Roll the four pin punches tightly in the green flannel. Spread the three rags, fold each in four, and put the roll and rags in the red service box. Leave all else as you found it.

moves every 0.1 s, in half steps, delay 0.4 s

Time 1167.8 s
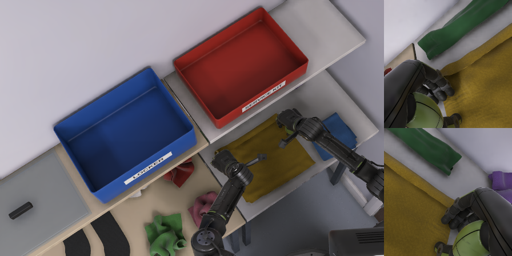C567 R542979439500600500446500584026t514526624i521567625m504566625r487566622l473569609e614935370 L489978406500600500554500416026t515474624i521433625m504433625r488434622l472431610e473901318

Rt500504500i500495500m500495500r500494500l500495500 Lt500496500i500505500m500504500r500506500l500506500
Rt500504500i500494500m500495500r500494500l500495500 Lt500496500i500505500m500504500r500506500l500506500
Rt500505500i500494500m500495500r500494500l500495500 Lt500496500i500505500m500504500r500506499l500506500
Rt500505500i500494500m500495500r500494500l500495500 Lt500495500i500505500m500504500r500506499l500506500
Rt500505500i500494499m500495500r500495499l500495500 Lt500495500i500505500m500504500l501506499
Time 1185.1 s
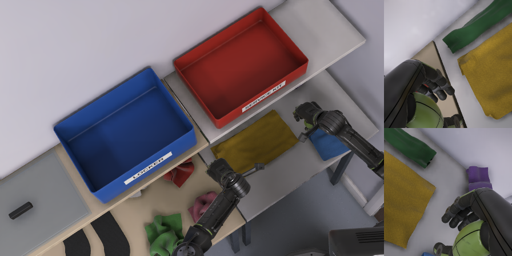C567 R557964438499600500447500584032t515523624i521570625m504570625r488570622l473572609e628933371 L485962392499600501554501416031t516476624i521430626m504430625r487429622l472428609e460894307

R475518475504500500500 L533518511502502501500e521510523
R470522472 L538522514
R472524475 L534522512
R480522482502500501500 L527524508
R487522486 L518522505
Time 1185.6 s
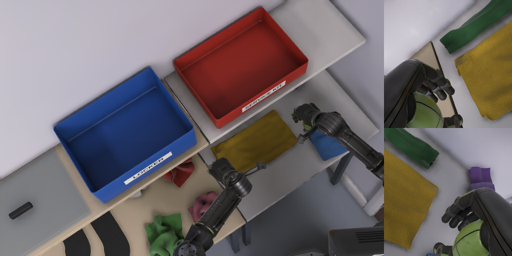C567 R555965437500600501446499584032t515523624i521570625m504570625r488570622l473572609e627934370 L487964394499600501554501416031t515476624i521430626m504430625r487429622l472428609e462895309

R493522492498500499500 L511522501501500498500
R496520495 L503522499499500497500
R499518497498498499500 L501520498
R501516498 L501516498498500499500
R501510498498500499500 L501510498
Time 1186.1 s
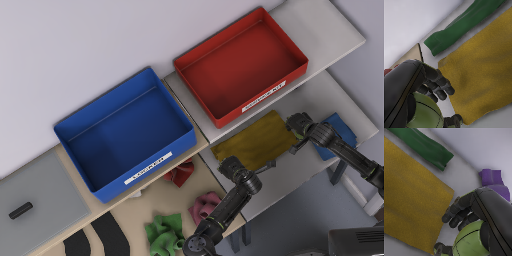C567 R549972431499600502446498584032t515523624i521570625m504570625r488570622l473572609e624937366 L495971397499600501553501415031t516476624i521430626m504430625r487429622l472428609e468899314

R499504497 L499504497
L499500497
hold
hold
R501498498
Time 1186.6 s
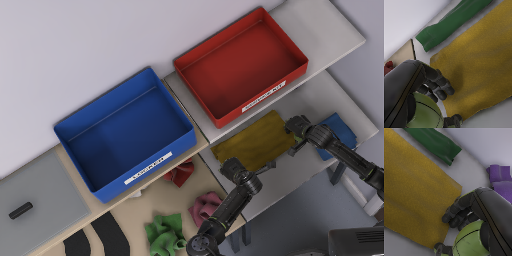C567 R549977431500600500446500584032t515523624i521570625m504570625r488570622l473572609e623937365 L496976397500600500553500415031t515476624i521430626m504430625r487429622l472428609e470902314

R501500498 L499500497
R501502498 L499502497
R501502498 L499504497
R499502497 L501504498
R499502497 L501502498
R499502497 L499502497
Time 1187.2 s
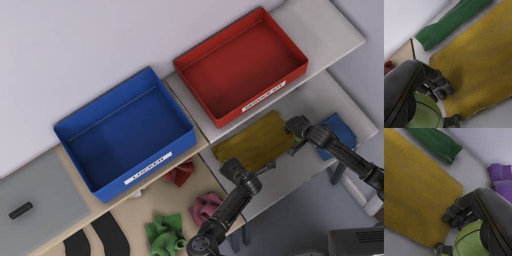C567 R549978431500600500446500584032t515523624i521570625m504570625r488570622l473572609e623937365 L496976397500600500553500415031t515476624i521430626m504430625r487429622l472428609e470902314

R501502498 L499504497
R501504498 L499504497
hold
Lt499500500i500499500
Lm500499500
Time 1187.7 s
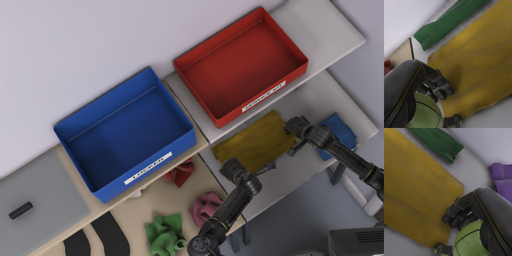C567 R549979431500600500446500584032t515523624i521570625m504570625r488570622l473572609e622938365 L496978397500600500553500415031t516476624i521431626m504430625r487429622l472428609e471903314

Rt500501500
hold
L499504497
Rt500505500i500495500m500495500r500495500l500495500 Lt500495500i500504500m500504500r500505500l500505500
hold
Rt500505500i500495500r500495500l500495500 Lt500495500i500505500m500504500r500505500l500505500
Rt500505500i500495500m500495500r500495500l500495500 Lt500495500i500505500m500504500r500505500l500506500
Ri500495500m500495500r500495500 Li500505500m500504500r500505500l500506500
Rt500504500i500495500m500495500r500495500l500496500 Lt500496500i500505500m500504500r500505500l500506500
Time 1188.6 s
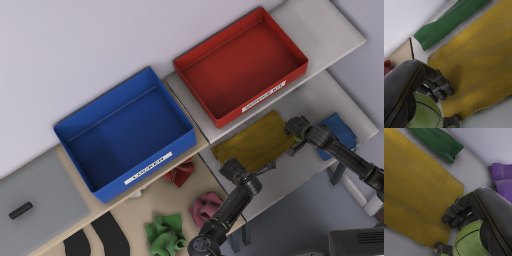C567 R549979431500600500446500584028t515525624i521568625m504568625r488568622l473570609e622937365 L496978398500600500553500415028t515475624i521432625m504432625r487431622l472430610e471903314

Rt500504500i500495500m500495500r500495500l500496500 Lt500495500i500505500m500504500r500505500l500506500
Rt500505500i500495500m500495500r500495500l500496500 Li500505500m500504500r500505500l500506500
Rt500505500i500495500m500495500r500495500l500496500 Lt500495500i500505500m500504500r500505500l500506500
Rt500505500i500494500m500495500r500494500l500496500 L500502496t500495500i500505500m500504500r500505500l501506500
Rt500505500i500494500m500495500r500494500l500496500 Lt500495500i500505500m500504500r500505500l501506500
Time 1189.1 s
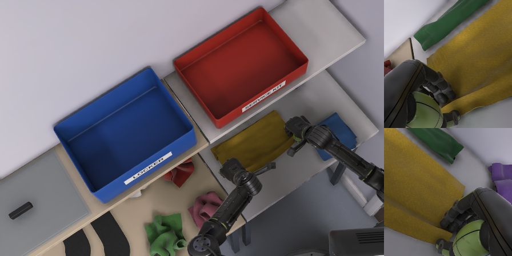C567 R549979431500600500446500584015t515531624i521561625m504560625r488561622l473563609e622937365 L496978398500600500553500415015t515469624i521439625m504438625r487439622l472439610e471903314

Rt501505500i500494500m500495500r500494500l500496500 Lt500495500i500506500m500504500r500505500l500506499
R502504497t501505500i500494499m500495500r500494500l500496500 L501504498t500495500i500506500m500504501r500506500
Rt501507500i500494499m500495500l500496500 Lt500493499i500507498m500505500r500506500
R502504497t501505499i500496499m500499499l500494500 L500504496t500495499m500505500
Rt502516495i499490497m500495498 Lt500497499i499503499m500506499
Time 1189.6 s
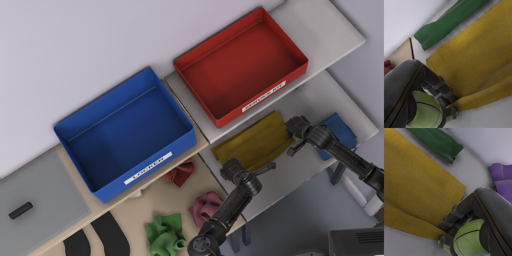C567 R549979431500600500446500584001t514537625i521553626m504552625r488552622l473557609e622937365 L496978397500600500553500415002t515462625i521446626m504444625r487447622l473448610e471903314

Rt503526489i498485494m501492496 Lt501491497i499505498m500503498
Rt504533485i497481492m501490495 Lt502479493i498510496m501505497
Lt503469487i498516493m501507496
Lt504467485i498518493m501509496
Li499518492
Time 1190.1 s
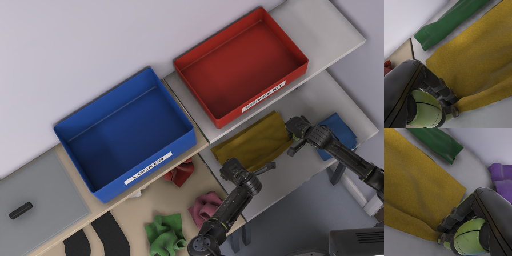C567 R549979431500600500446500584000t514537626i522552626m504551626r488547622l473550609e622937365 L496977398500600500553500415000t515463626i522448626m504448626r487453622l472451609e471903314

hold
Lt504467485
hold
hold
hold
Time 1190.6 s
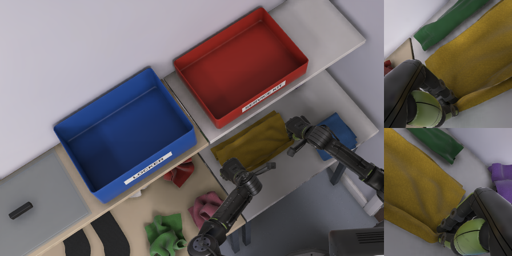C567 R549979431500600500446500584000t514539625i522550626m504550626r488547622l473549609e622938365 L496977398500600500553500415000t515461625i522449626m504448626r487453622l472451609e471903314

hold
L501502498
hold
Lm501509495
L500504496
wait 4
R501506498
hold
hold
hold
R500496500502500501500 L499494502502500501500
R498484503505500503500 L495482504503500502500
R494468510509500505500 L491468511507500504500
R490456513510500506500 L489458515510500506500
R488454518512500507500 L488456518514500508500
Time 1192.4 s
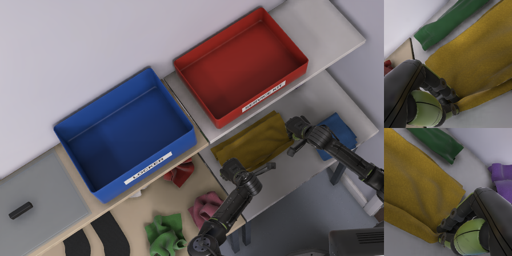C567 R548979431500600500446500584000t514539625i522550626m504550626r488547622l473549609e622937365 L496977397500600500553500415000t516461625i524448626m505447626r487453622l472451609e471903314

R486460522514500508500 L484460521513498510500
R482462524514500508500 L485464523513498510500
R481464526513500510500 L483464527514500508500e500486509
R483464527515500511500 L483464527514500508500e500484509
R484464525516500509500 L482464524515500511500
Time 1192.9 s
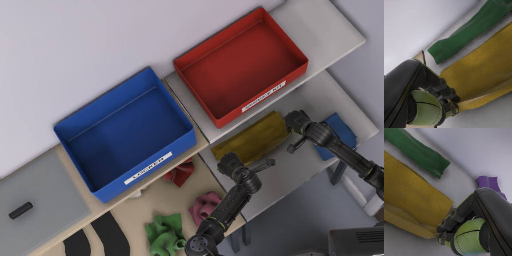C567 R546970436495599509446490584000t513539625i522550625m504550626r488547622l473549609e622937366 L493969402495599509553510416000t516459625i524448626m505449625r487454622l472451609e469901314

R485462523514500508500 L485462523515500511500
R484460521513500510500 L483460522514500508500
R484460521513500510500 L484460521514500508500
R485460519514500508500 L485460519514500508500
R490458513514500508500 L490460513512500507500
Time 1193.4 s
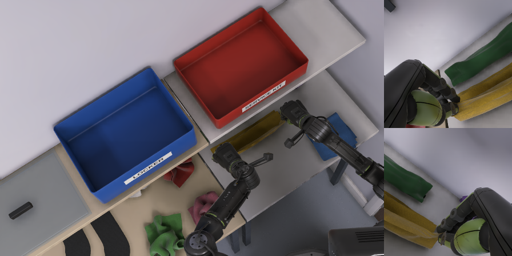C567 R541961443487597521448475582000t513539625i522550625m504550626r488547622l473549609e620936368 L488960410487597520552524418000t516459625i524448626m505449625r487454622l472451609e469897316

R494456506512500507500 L494456506512500507500e495484502
R501454498512500507500 L500454500512500507500
R505452491512500507500 L504452493511500509500
R509454484509500508500 L507456483509500508500
R511456481508500507500 L509456480509500505500
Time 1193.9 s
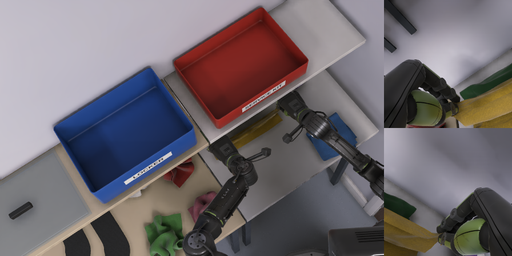C567 R537950450479592534450460577000t513539625i522549625m504550626r488547622l473549609e617935370 L484948416479592533550539422000t516459625i524448626m505449625r487454622l472451609e468895316

R514460476507500504500 L514458476507500504500
R516464472507500504500 L516462472507500504500e490486494
R515470474505500503500 L514470476505500503500
R512480479 L511480481503500502500
R506490490502500501500 L506490490
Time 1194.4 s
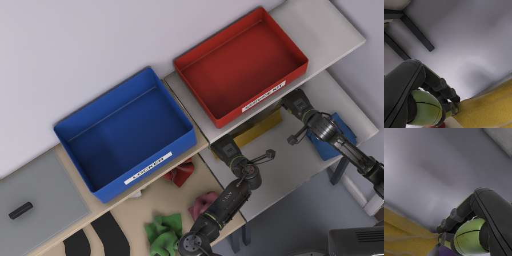C567 R538937447473587542453450573000t513539625i522549625m504550626r488547622l473549609e620935368 L485936414474587542547549427000t516459625i524448626m505449625r487454622l472451609e465892314

R500496496
L501498498
hold
hold
hold
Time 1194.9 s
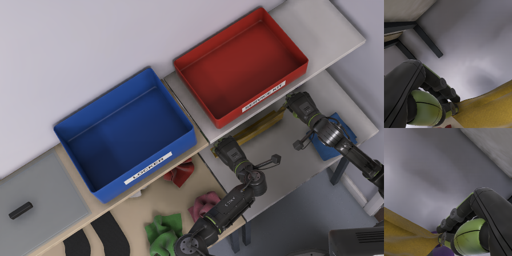C567 R541932443472585545454447571000t513539625i522549625m504550626r488547622l473549609e624937366 L488931409472585545546553428000t516459625i524448626m505449625r487454622l472451609e463889312

R506502490 L504502489
R511506481 L511506481
R517510470 L517512470
R521514463498502499500 L522516464
R522518464 L521520462497500501500e499514493
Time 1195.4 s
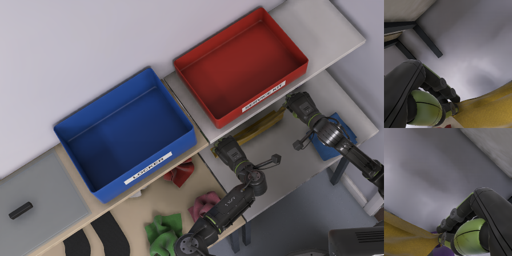C567 R541932443471585545454447571000t513539625i522549625m504550626r488547622l473549609e624937366 L488931409472585545546553428000t516459625i524448626m505449625r487454622l472451609e463889313

R520522465497500498500 L520522465e500510496
R518528469496500495500 L519528467497500498500e502512497
R518530471494500494500 L517530470493500496500
R517532470493500496500 L517532470493500496500
R516532472493500496500 L518532471494500494500
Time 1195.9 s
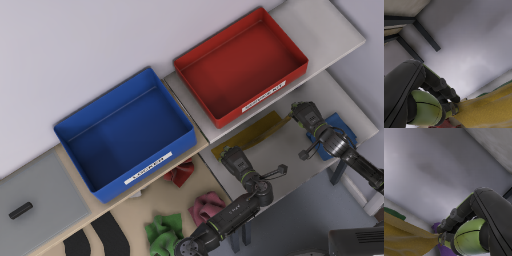C567 R546937434472585544455448572000t513539625i522549625m504550626r488547622l473549609e629939359 L493935401472585544546552428000t516459625i524448626m505449625r487454622l472451609e462893310

R516532472493500496500e523500483 L517532470494500494500
R518532471493500496500 L516532472493500496500
R517532470493500496500 L517534473493500496500
R516532472492500493500 L517534473491500495500
R515534474491500492500 L516532472490500494500e504510497
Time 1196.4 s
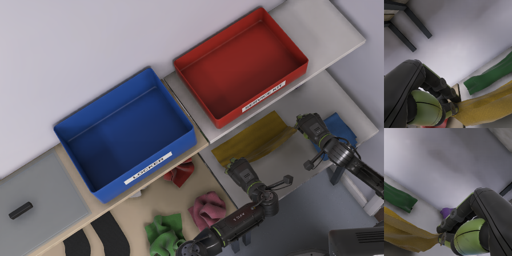C567 R551946427476589539453454575000t513539625i522549625m504550626r488547622l473549609e634941352 L499945393475589539548546425000t516459625i524448626m505449625r487454622l472451609e463897309

R515534474490500494500 L516532472490500494500e504508497
R515534474490500494500 L515534474491500492500e505512496
R516532475489500491500 L515536474489500491500
R516534475487500490500 L514536476488500493500
R514534476486500492500 L514534476488500493500
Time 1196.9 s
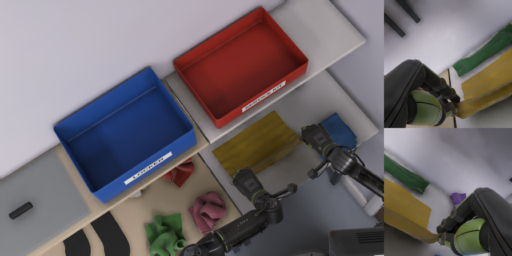C567 R556956419480593532450463578000t513539625i522549625m504550626r488547622l473549609e640941347 L503954386479593531549538422000t516458625i524448626m505449625r487454622l472451609e464902307

R514536476486500492500 L514534476485500489500
R514536476485500489500 L514536476484500488500
R512534479484500488500 L513536477484500488500e504506500
R511534481481500489500 L512534479482500488500
R509528484483500490500 L509528484483500490500
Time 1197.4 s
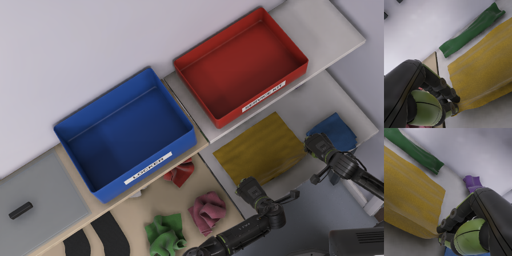C567 R560966412487597520448476582000t513539625i522549625m504550626r488547622l473549609e643941344 L508965379486597521552525418000t516458625i524448626m505449625r487454622l472451609e465906305

R507520488487500490500 L506520490486500492500
R504510493 L504510493
R499500497498500499500
hold
hold
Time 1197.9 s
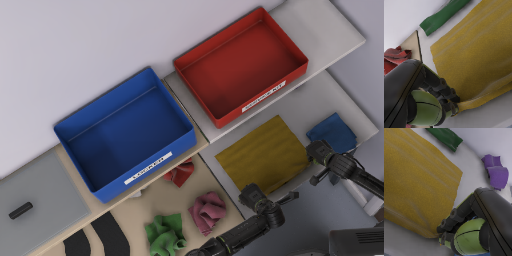C567 R564975407496600506447493584000t513539625i522549625m504550626r488547622l473549609e643941345 L511974373496600506554507416000t516458625i524448626m505449625r487454622l472451609e466908305

R501502498498500499500 L500500500498500499500
R500506500 L500504500497500498500
R500508500497500498500 L500506500495500497500
R501506498 L500506500
R501504498498498499500 L500502500499500497500
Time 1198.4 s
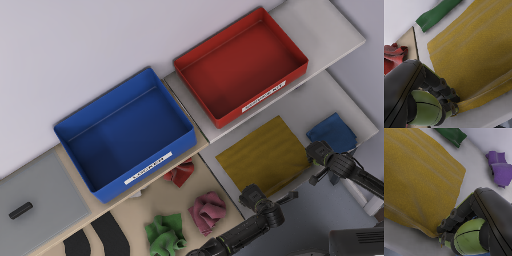C567 R564976406499600503447497584000t513540625i522549625m504550626r488547622l473549609e642941345 L511975373498600503554503416000t516458625i524448626m505449625r487454622l472451609e466909305

hold
L499498497500500500500
hold
L499498497t503471486i495517493r500499500l500499501
R500498496t504520491i498492496m500498497r499506500l498506501 L500498496t501482492i496510496m500501499r500493501l499494501
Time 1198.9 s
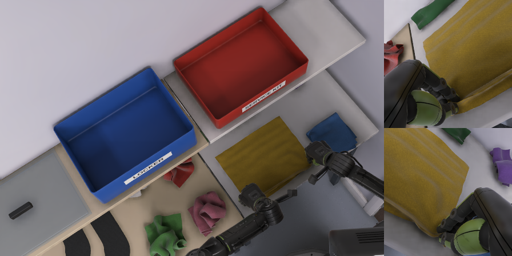C567 R564978407500600500446500584000t513540625i522549625m504550626r488547622l473549609e642941346 L511977373500600500554500416000t516458625i524448626m505449625r487454622l472451609e467909305

Rt502499498i499509501m500512500r500513501l498517501 L501498494t500503498i498494499m499488500r499484501l499483501
R503498495t502484500i499520500m500517500r499522500l499524500 L502500492t501518500i499483500m500484500r499477500l500476500
R504498493500502500500t502480500i499520500m500514499r500517500l501518499 L502498492t501522500i499481499m500485500r500481500l501482500
R505496491t501482501i499517499m500513500r501509499 L504498493t501522500i498482498m500484500r501489499
R503496490t500492500i500507500m500507500r501506499l501504500 L505498491t500509500i500493499m500492501r501495499l501496499
R502498492t500498500i500502500 L505498491t500502500i500499500m500497501
R502498492m500501500 L503498490t500498501
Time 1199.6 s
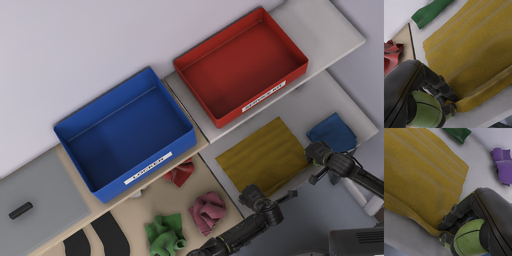C567 R565978406500600500446500584005t514538623i522557626m504560626r487559623l471564610e642941346 L512977372500600500554500416005t514461623i522442626m504440624r486439623l471436610e467909304

R505498491 L503498490m500501500
R505498491 L504498493i500501500
L503500495
R500496496 L503500495
hold
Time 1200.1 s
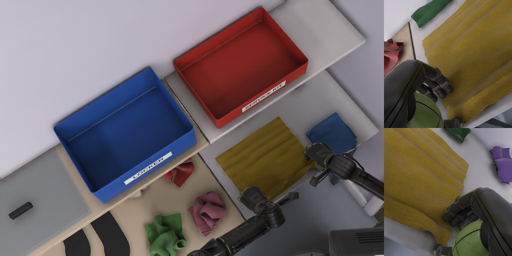C567 R565978404500600500446500584036t515521624i521572626m504572625r488572621l472575610e643941344 L513977370500600500554500416037t515479624i521427625m504428626r487427621l472425609e467910304

R502498497
L499498497
hold
Rt500501500i500499500r500498500l500498500 L499496497t500498500r500505500l500505500
R501490498t500507499i500496499m500498499 L499490497501500503500t500493499i500503500m500502500r500506500l500506500
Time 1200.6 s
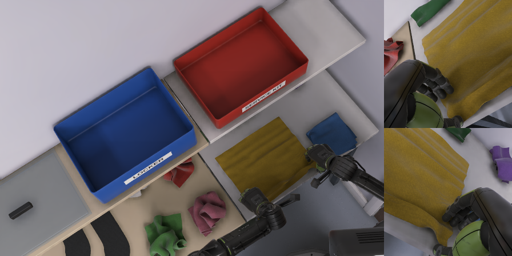C567 R566978403500600500446500584036t515521624i521572626m504572625r488572621l472575610e644941344 L514977369500600500554500416036t515478625i521428625m504428625r487427621l472425609e467910304

R501482498502500501500t500501500i500499500m500499500 L499482497t500499500i500501500m500501500r500503500l500503500
R502472501503500502500t500508498i500495499m500497499 L500472496503500502500t500493498i500504499m500503499r500503500l500503500e493484505
R503466504503500502500t500499500i500501500m500501500 L495464497t499502500i500501500m500501500r500498500l500497500
R503462511t500506499i500497500m500499500 L486462501503500502500
R504462521503500499500t500496501i500502500 L476462502r500497500
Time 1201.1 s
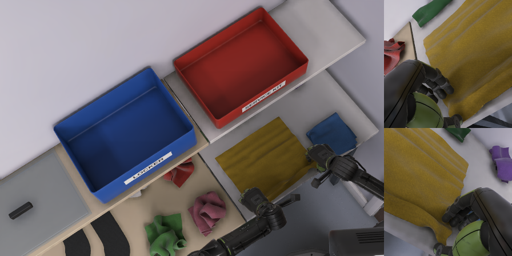C567 R567977403500600500446500584031t515524624i521570625m504571625r488570621l472573610e644940344 L513976369499600500554501416031t515475624i521429625m504429625r487432621l472430609e467910304

R504462534i500501500 L466464508
R503464543502500501500 L455466514t500501500
R501470551 L450468520
R500474557 L445474524e477470487
R497480563 L441480527e481472489
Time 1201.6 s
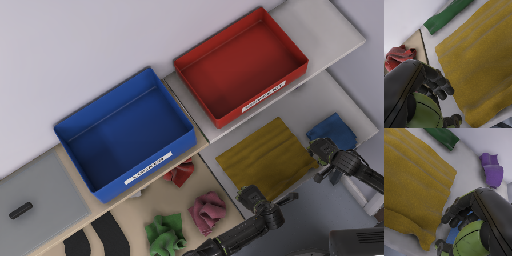C567 R567968407499600503446497584028t515527624i521569625m504570625r488570621l472573610e645939347 L509967370498600502554503416031t515476624i521431625m504430625r487430621l472427609e463905303

R495486562 L443486528e484476491
R497490551 L452492524e490484494
R498494536 L467494518e495490497
R498496515 L484496507
R499496502
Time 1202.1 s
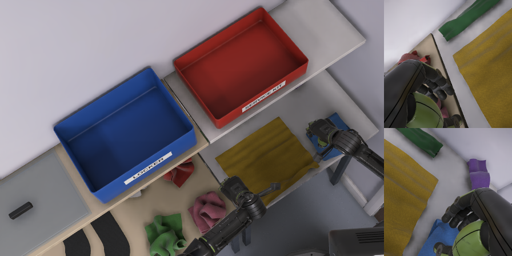C567 R567962423499600503447497584031t515524624i521570625m504570625r488570621l472573610e641936358 L495960377498600502554503416031t515476624i521431625m504430625r487429621l472427609e457897300

hold
hold
R490504494 L508506507
R475514491 L516516516
R459522486 L525524525503500499500
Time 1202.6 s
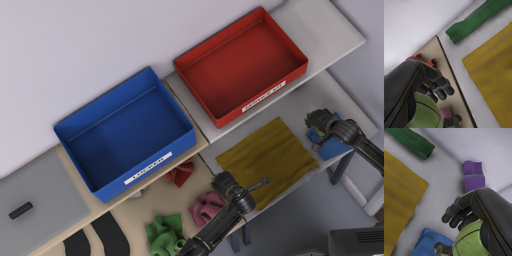C567 R566961430499600503446497584031t515524624i521570625m504570625r488570621l472573610e638934364 L489959380498600502554503416031t515476624i521431625m504430625r487429621l472427609e456895299

R451528484 L531530531
R454530484499500502500 L530530528
R462528486 L524530523500500500500
R475526488498500499500 L517528514498500499500
R484526491 L509526508e516508516
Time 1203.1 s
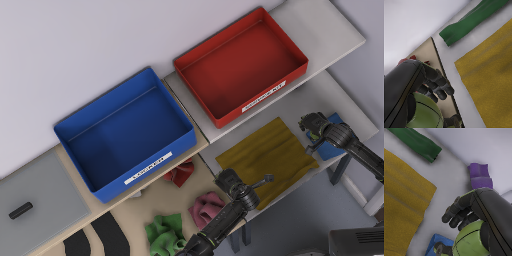C567 R560965428499600503446497584031t515524624i521570625m504570625r488570621l472573610e634936363 L493964385498600503554504416031t515476624i521431625m504430625r487429621l472427609e459898302

R493524496498500499500 L503524502499500497500
R498524499 L500520500
R499518497498500499500 L501518498498500499500
R499512497 L499512497
R501504498 L501506498498500499500
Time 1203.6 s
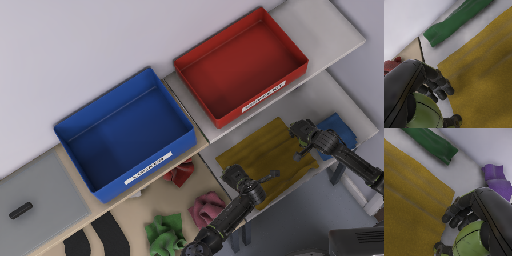C567 R552973425499600502446498584031t515524624i521570625m504570625r488570621l472573610e627939361 L498972390499600502554503416031t515476624i521431625m504430625r487429621l472427609e466903309

R501500498 L501500498
hold
hold
hold
R499500497 L499500497
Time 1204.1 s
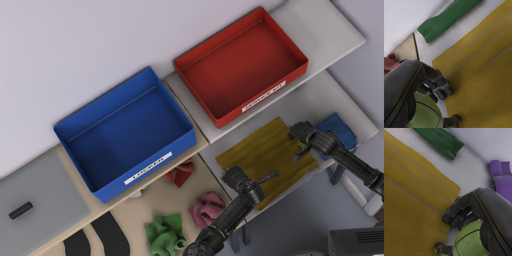C567 R552977425499600500446499584031t515524624i521570625m504570625r488570621l472573610e626939360 L498976390500600500554500416031t515476624i521431625m504430625r487429621l472427609e467904309

R499502497 L499502497
R501504498 L499504497
R501502498 L501504498
R501502498 L501502498
R499502497 L501502498
R499504497 L499504497
L499504497
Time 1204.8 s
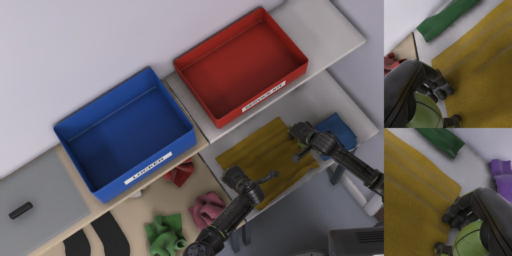C567 R552978425499600500447499584031t515524624i521570625m504570625r488570621l472573610e626940360 L498977390500600500554500416031t515476624i521431625m504430625r487429621l472427609e467905309

Li500499500
Rt500503500r500495500l500494500
Rt501507499i500498500m500499500
Rt501512498i500495500m500497500
Rt501510498i500495499
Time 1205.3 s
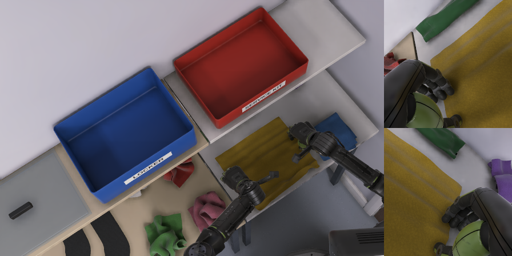C567 R552979425499600500447499584031t515524624i521570625m504570625r488570621l472573610e626940360 L498978390500600501554501416031t515477624i521431625m504430625r487429621l472427609e468905309

Rt500505499r500498500l500498500
Rt500500501i500499500m500498500r500497500l500497500 Lt501499500
R502502497498500499500t499497501m500499500 Lt501499501
Rt500502500i500498500m500498500 Lt501495500i500504500m500504500r500505500l500505500
Rt501512496i500492498m500495499r500498500l500498500
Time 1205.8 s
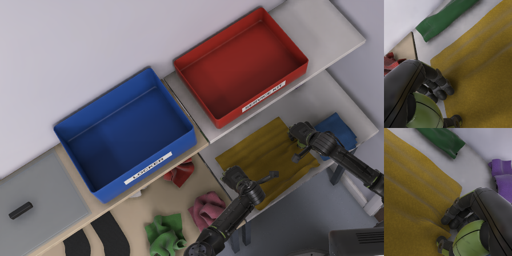C567 R552979425499600501446499584019t516533623i521566625m504567625r488565621l472567610e626940360 L498978390500600501554501416032t515477624i521430625m504430625r487429621l472427609e468905309

R501504498t502522491i499487496m500493498 Lt500494500i500504500m500505500l500505500
Rt502520492i499488497m500493498r500498500l500498500 Lt500495500i500504500m500505500r500505500l501505500
Rr500498500l500498500 Lt500496500i500504500l501505500
R502502497m500496499 L499502497t500495500i500504500m500505500r500505500l500505500
R501504498t501513495i500490497m500496499r500497500l500497500 Lt500495500i500504500m500505500r500505500l500505500
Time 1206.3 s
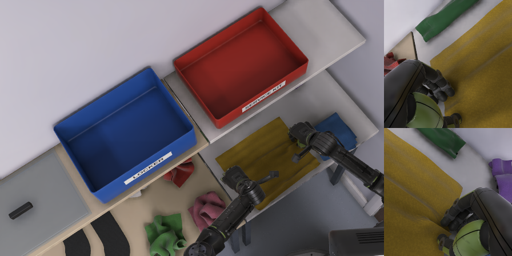C567 R552979425499600500446500584007t516540621i521561624m504563624r488562621l472564610e626940360 L498978390500600501554500416025t515474624i521434625m504434625r487434621l472432609e468905309

Rm500495499 L499504497t500495500i500504500r500505500l500504500
Rt501514494i500489497r500497500l500497500 Lt501495500i500505500m500505500r500505500l500505500
Ri500488496m500495498 Lt501495500i500505500m500505500r500505500l500505500
R502504497t501515493m500495498r500498500l500498500 Lt501495500i500505500m500505500r500505500l500505500
Ri499488496 Lt500495500i500505500m500505500r500505500l500505500
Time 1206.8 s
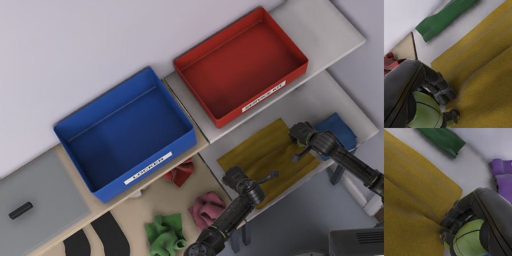C567 R552979425499600500446499584000t517545620i520559624m504559623r488559621l472561610e626940360 L498978390500600500554500416014t514468625i521439625m504440625r487440621l472438609e468905309

Rt501516493m501495499 Lt500494500i500505500m500505500r500505500l500505500
Ri499487496 Lt500494500i500506500m500505500r500505500l500505500
Rm501494498r500499500l500499500 L497504496t500496500i500507499m500505500r500504500
Rt501517492i500486495r500498500 L497504496t501493498i500505499m500502499
Rm500494498l500498500 Lt502480493i499511496m500505497
